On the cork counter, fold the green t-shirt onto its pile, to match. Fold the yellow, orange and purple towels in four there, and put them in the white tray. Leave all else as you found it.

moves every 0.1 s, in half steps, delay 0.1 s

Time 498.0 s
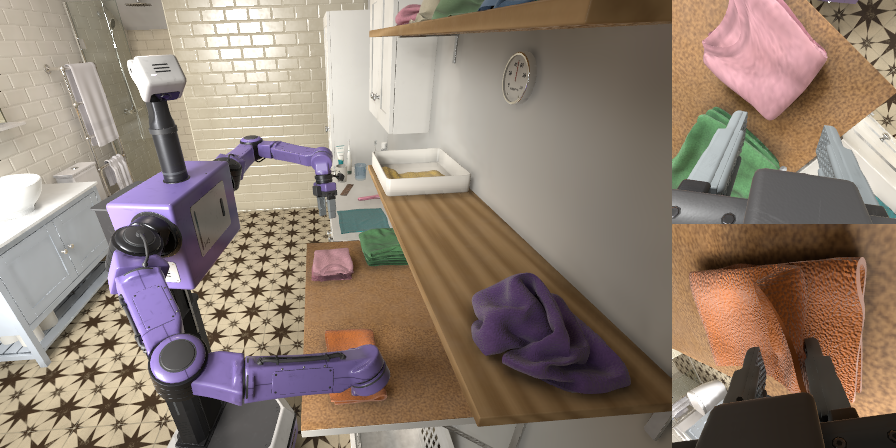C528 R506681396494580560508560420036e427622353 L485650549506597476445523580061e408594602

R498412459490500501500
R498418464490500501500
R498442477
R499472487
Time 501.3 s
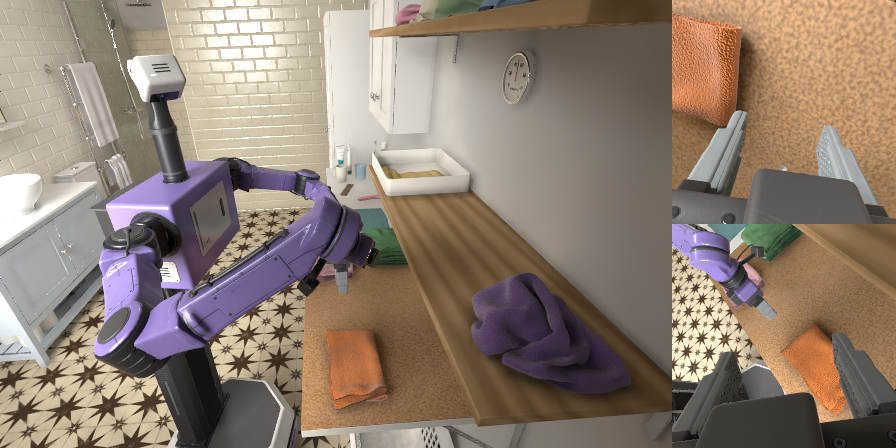C528 R505590395517564575590522461080e422595345 L498669460503597476488524596061e467617552

R516416515513486470500 L518530406500502500500
R515420514511486471500 L516530407
R511430512510486475500 L514526420499502499500
R509444510508490482500 L510520437
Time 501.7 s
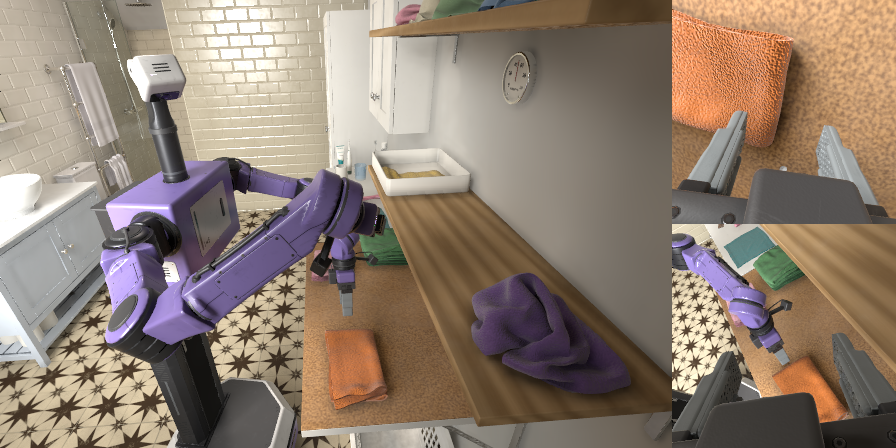C528 R508575397521555581595507471080e426591347 L501675443502597477489523597061e470619534

R507466507506494489500 L508510464
R503484506503498494500 L504504486
hold
hold
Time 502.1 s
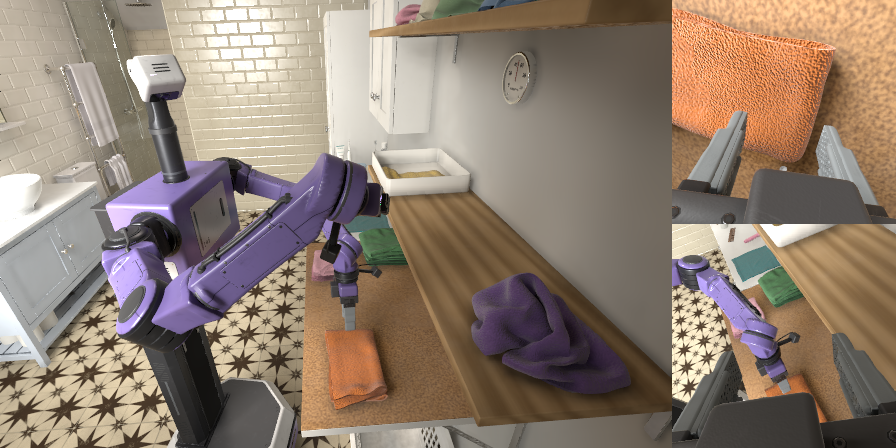C528 R509568398521550584597500476080e429589350 L502678435502597476490524597061e469619525

hold
hold
hold
L501500501
R500500500 L503500500
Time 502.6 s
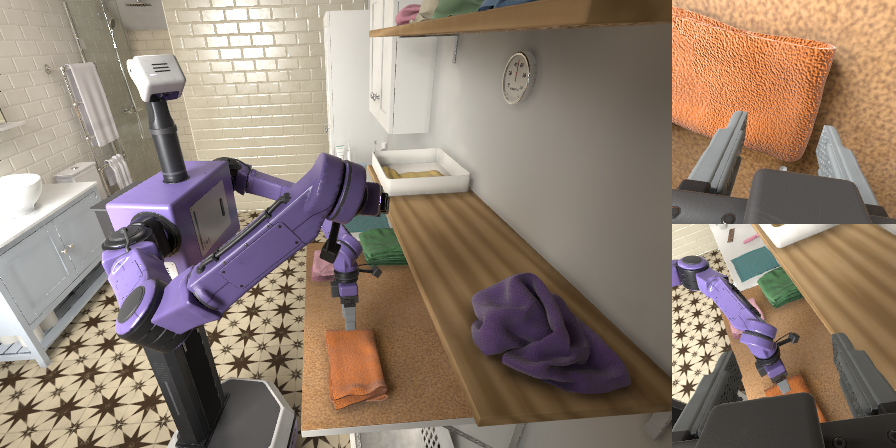C528 R509568398521550584597500475080e429589350 L502678435502597476490524597061e469620526

hold
hold
L500500500
hold
hold
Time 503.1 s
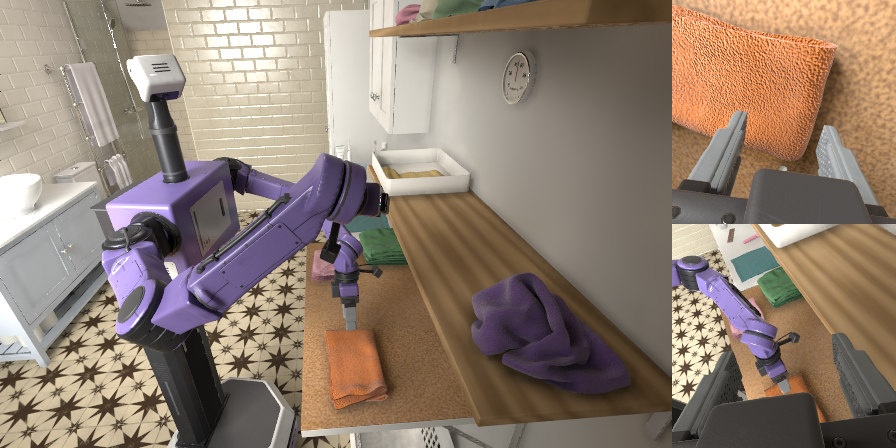C528 R509568398521550584597500475080e429589350 L503678435502597476490524597061e469620525

L499510501
L499522501
L499536501
L499546501
L499552501
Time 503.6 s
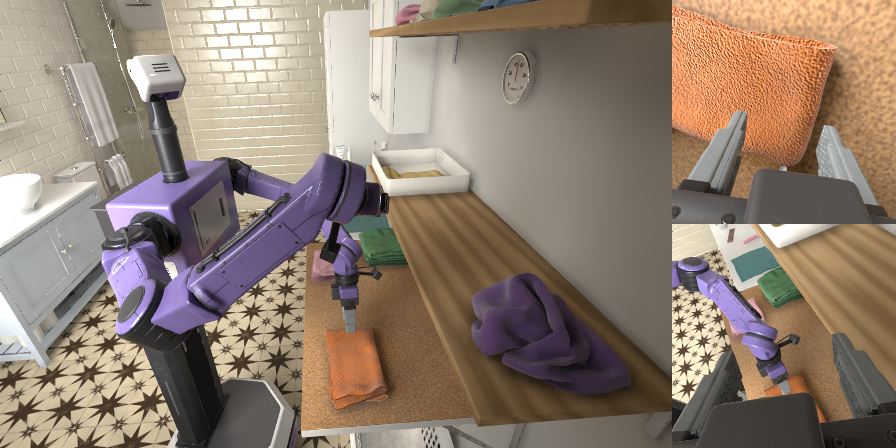C528 R509568398521550584597500475080e429589350 L502682435502597476490524597061e469622525

L499552499
L497544497
L499534496
L500520497
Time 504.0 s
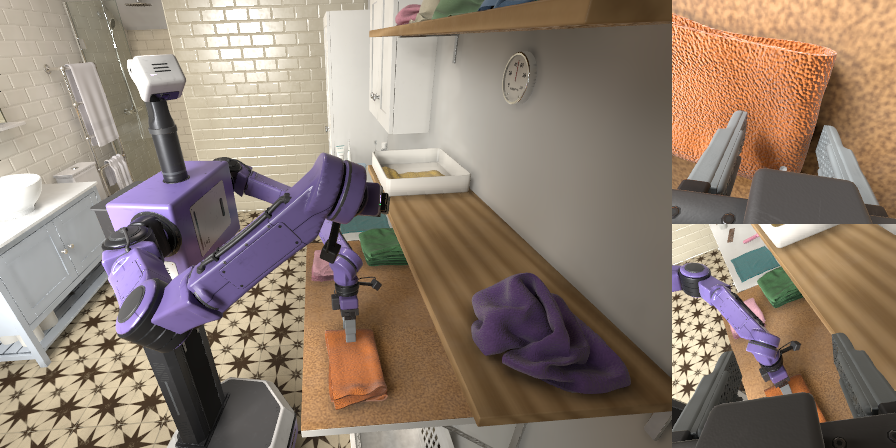C528 R509568398521550584597500475080e429589350 L502690435502597476490524597061e467625524

hold
hold
hold
L500500500500500500494
hold
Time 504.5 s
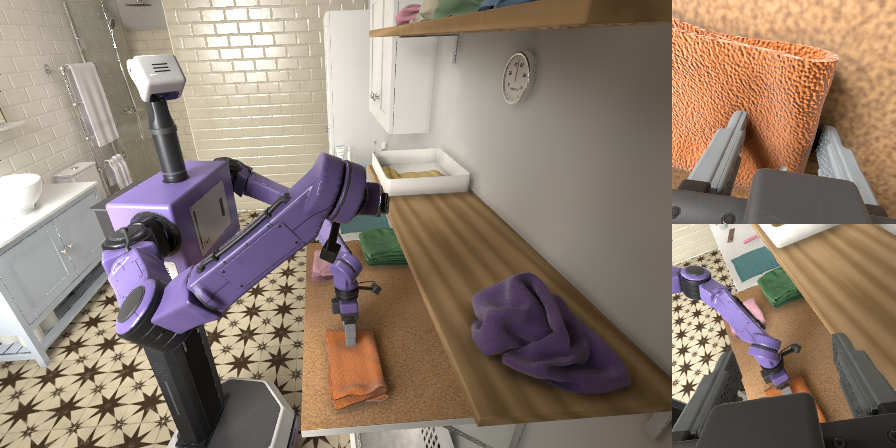C528 R509568398521550584597500475080e429589350 L502692434502597476490524597061e467626523

L500500500500500500494
L499500501500500500494
L499500501500500500494
L499500501500500500494
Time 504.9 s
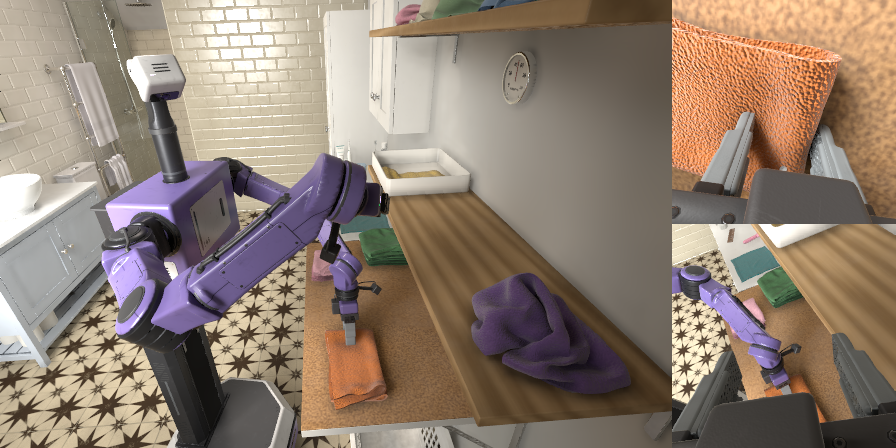C528 R509568398521550584597500475080e429589350 L502692434502597476490524597048e467626523

L500500500500500500494
L500500500500500500494
L501500501500500500494
L501500501500500500494
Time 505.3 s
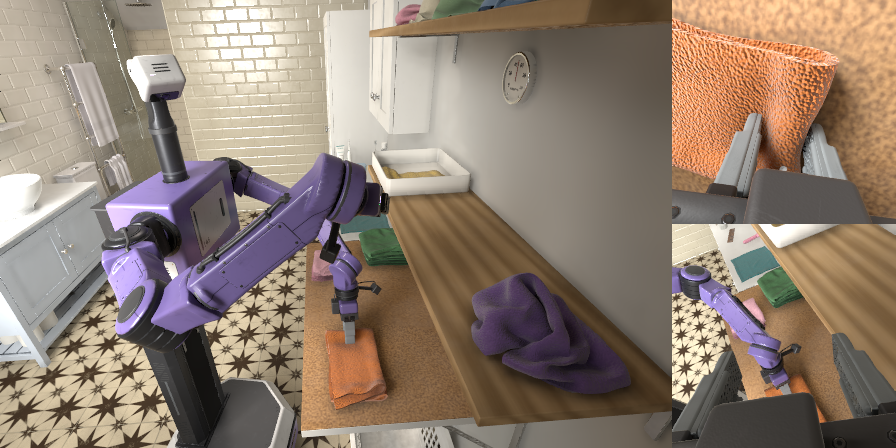C528 R509568398521550584597500475080e429589350 L502692434502597476490524597036e467626523

hold
L500502500500500500494
hold
L499502501500500500494
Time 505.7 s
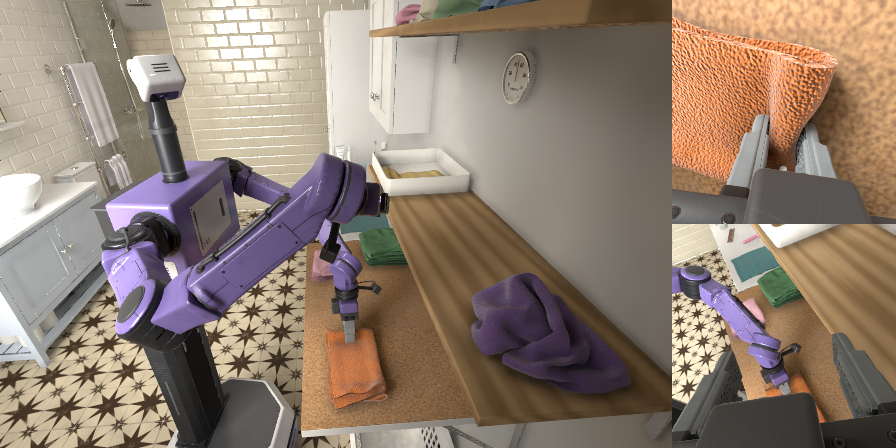C528 R509568398521550584597500475080e429589350 L502692434502597476490524596027e467626523

hold
L500502500500500500494
L500502500
L500502500500500500494
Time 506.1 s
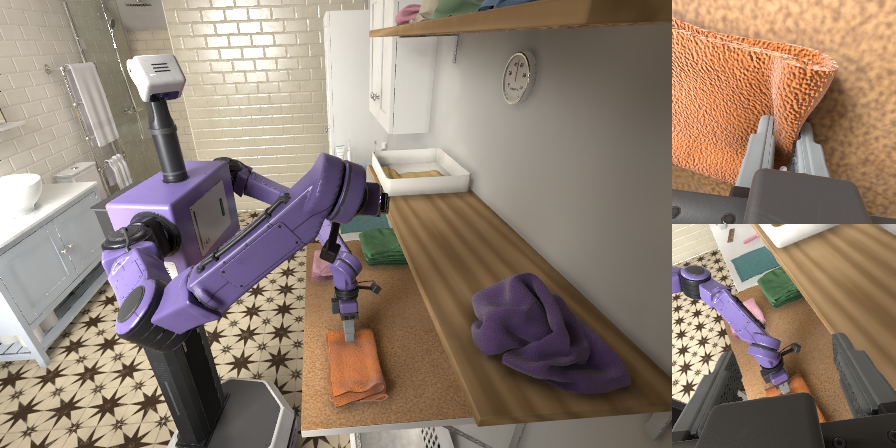C528 R509568398521550584597500475080e429589350 L502692434503597476490525596019e467626523

hold
L500502500500500500494
hold
L499504499
hold
L499506499500500500494
hold
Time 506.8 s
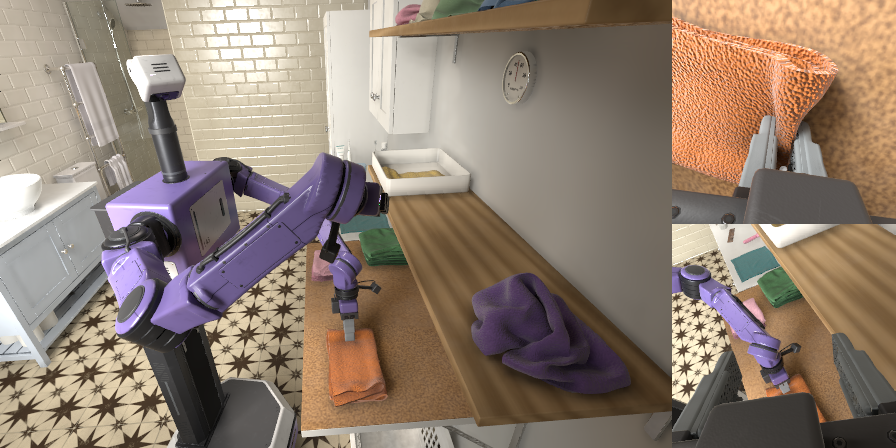C528 R509568398521550584597500475080e429589350 L502692434503597476490525596015e467626524

hold
L500508500
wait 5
L499490493501500501500
L499472487
L498448480503502500500
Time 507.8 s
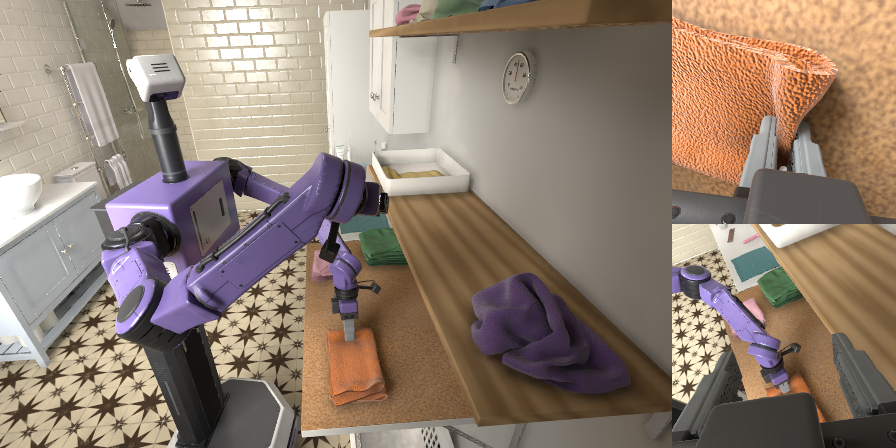C528 R509568398521550584597500475080e429589350 L502691434503597476490524596012e467625523

L499430474503502500496
L497416473503502500500
L496412471504500502496e509460471
L496414471504498502504e506460471
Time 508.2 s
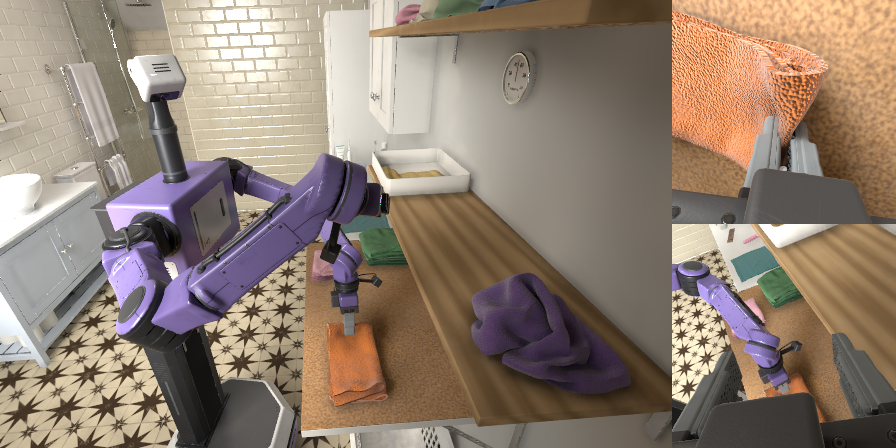C528 R509568398521550584597500475080e429589350 L502679430502597477491523597010e469618519

L495416467
L496418466
L492418464500498500500
L493418466500496500500
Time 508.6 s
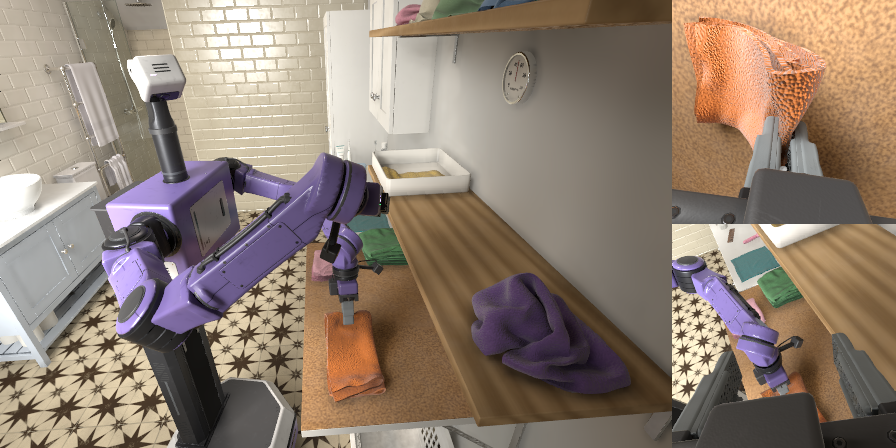C528 R509568398521550584597500475080e429589350 L501666425502598479489521597011e470613515

L493416468500496500500
L490416480500492500500
L489416494497490500500
L487416509496486498500
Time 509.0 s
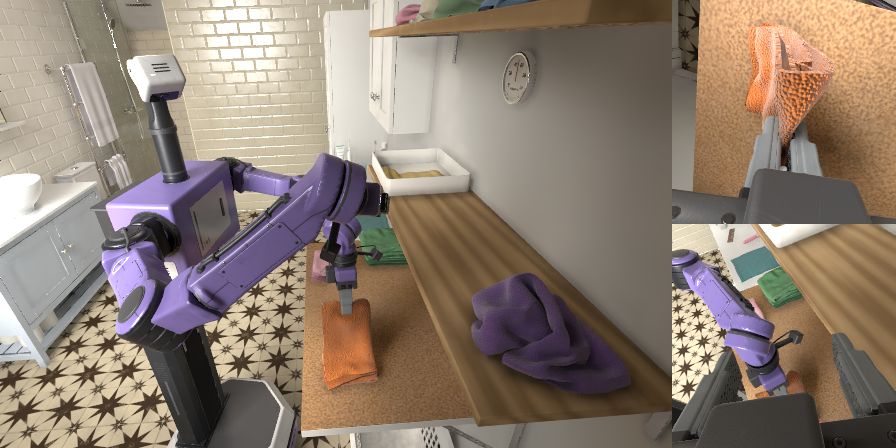C528 R509568398521550584597500475080e429589350 L500651419503598479487521597010e470604509

L486414518494484500500
L486414521494482500500
L488414522494480500500
L489416526493480498500
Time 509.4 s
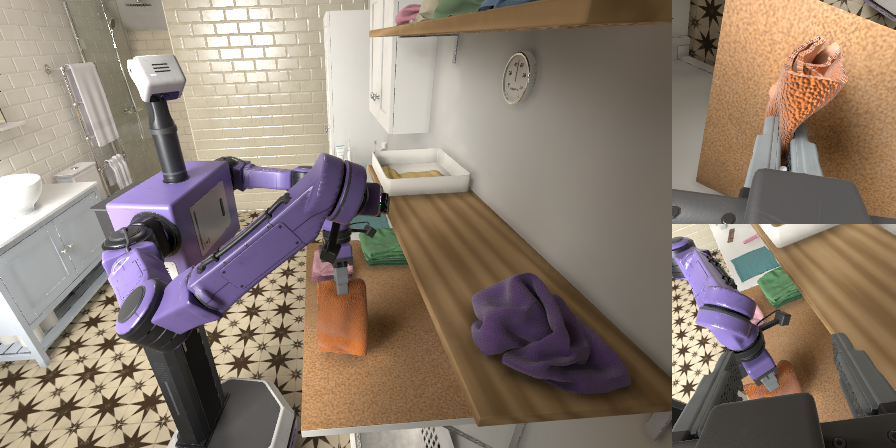C528 R509568398521550584597500475080e429589350 L498636421505597477478524594010e471598513

L488420532493478498500
L492428545492476497500
L496434558493472495500
L498440566492470494500
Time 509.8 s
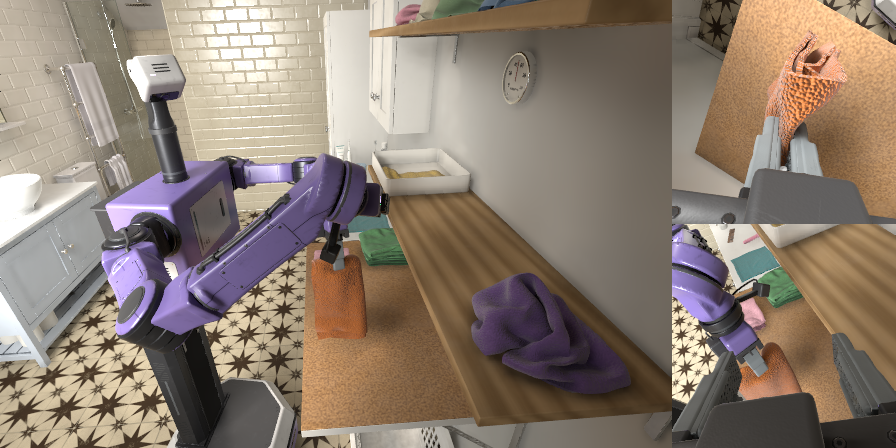C528 R509568398521550584597500475080e429589350 L496620428511596473464529589010e473591523

L498440569492470494500
L496440568492470494500
L496440568493470493500
L498440566493470493500
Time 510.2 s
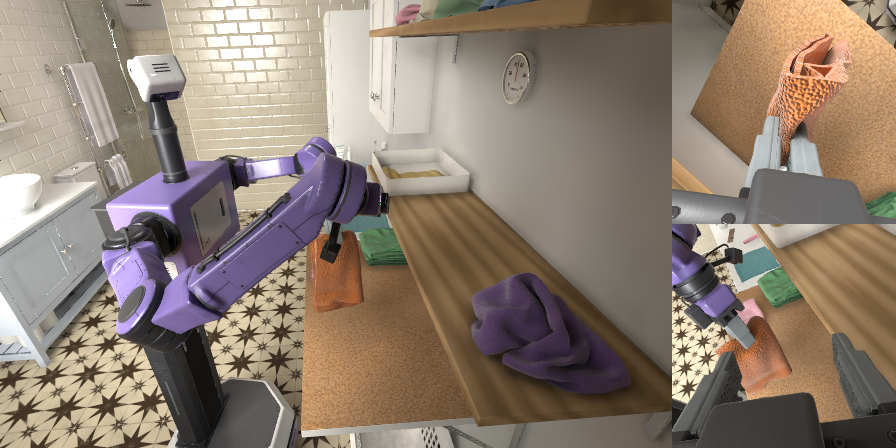C528 R509568398521550584597500475080e429589350 L495609440521593471450536579010e472588535

L498440566493470493500
L498440566492470494500
L498442564492472494500
L499460547494480497500
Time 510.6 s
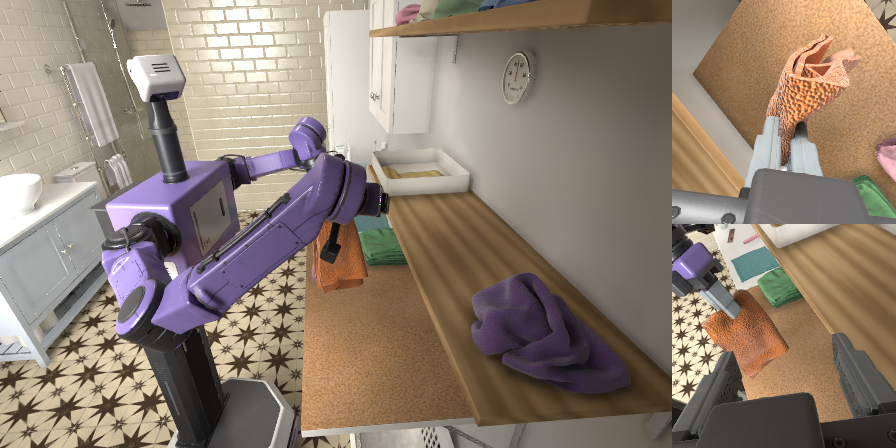C528 R509568398521550584597500475080e429589350 L495600450529591471440541569010e471585542

hold
L500496506500496500500
hold
hold
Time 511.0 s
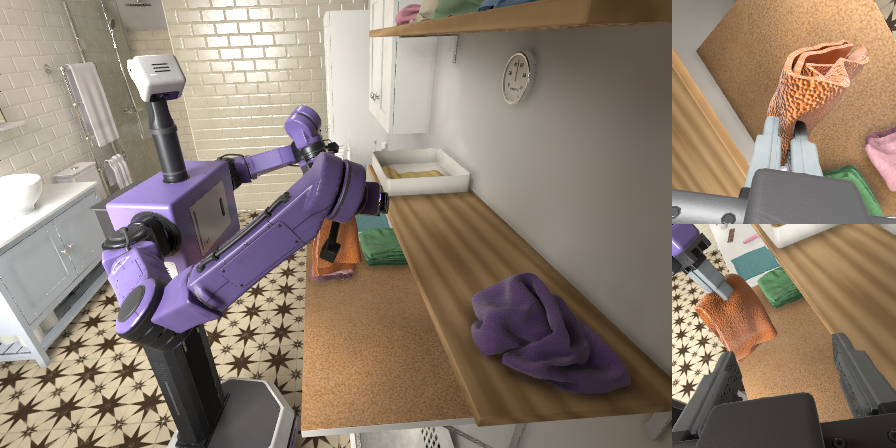C528 R509568399521550584597500475080e429589350 L494595456533590472435543562010e470582547

hold
hold
hold
hold
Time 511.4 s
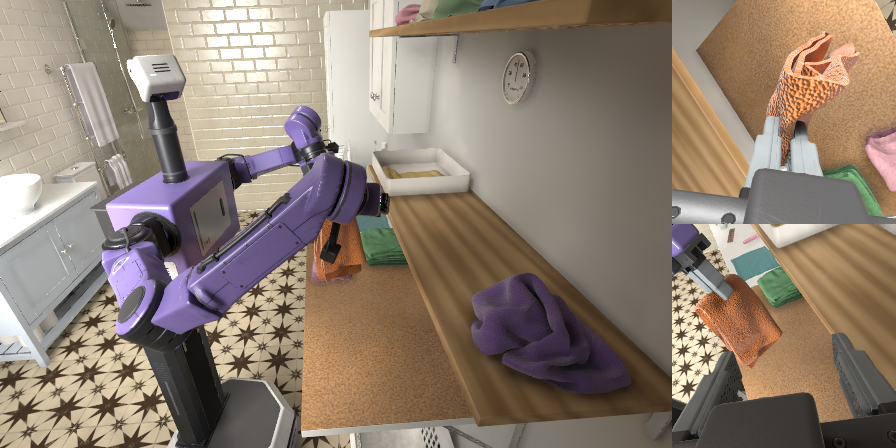C528 R509568398521550584597500475080e429589350 L494595456533590472435543562010e470582547

hold
hold
L497478524497488497500e496500514
L497456548493478495500e488488532
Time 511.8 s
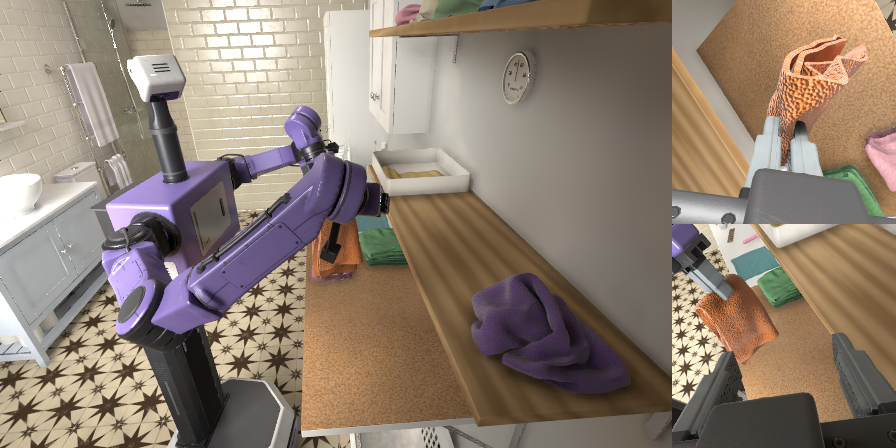C528 R509568398521550584597500475080e429589350 L494595456533590472435543562010e470582547

L496440568490470492500e482480546
L496438573490470492500
L496440571493470493500
L498440569493470493500
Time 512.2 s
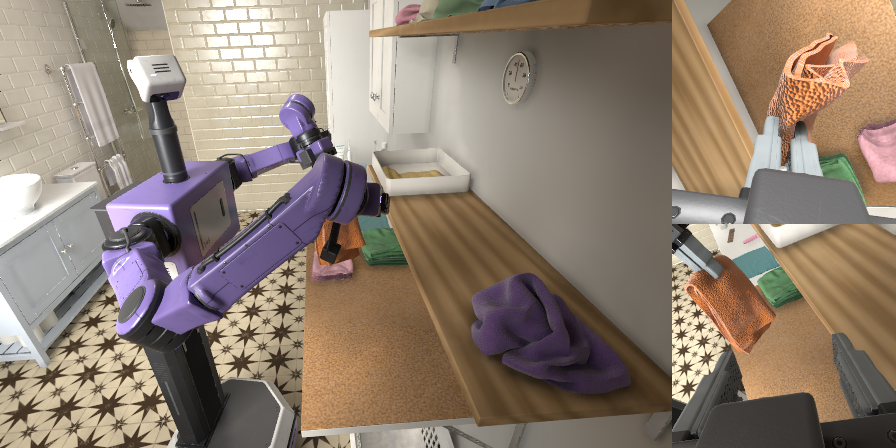C528 R509568399521550584597500475080e429589350 L494585468542587473427550548010e466579556

L500446572495472491500
L504452577496476490500
L507456583498480489500
L508458584496482487500
